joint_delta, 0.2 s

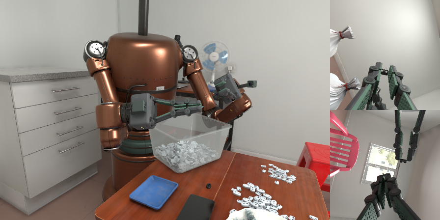R joints 40 -12 23 87 -105 68 163, 731 20 890, 50 85 18, -53 14 83, 2. L joints 28 21 3 107 -101 34 12, 711 112 938, 75 -64 16, -45 -32 83, 17. Torso joints 204. Camera 1235 -217 1022, -93 28 -25, 28 96 2

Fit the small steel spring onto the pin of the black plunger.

R520490484435601464487499 L500500500499502500498493
